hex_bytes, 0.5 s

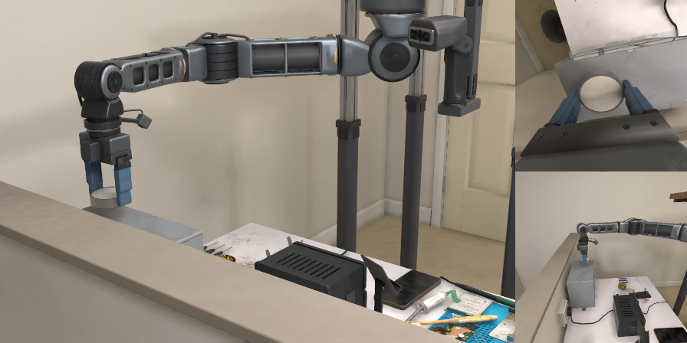R -299 453 1281, 1 100 -1, 77 -1 -64, 75. Camera 719, -1 31 95, 100 2 0

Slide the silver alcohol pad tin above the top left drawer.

82EC9D82282080E804411
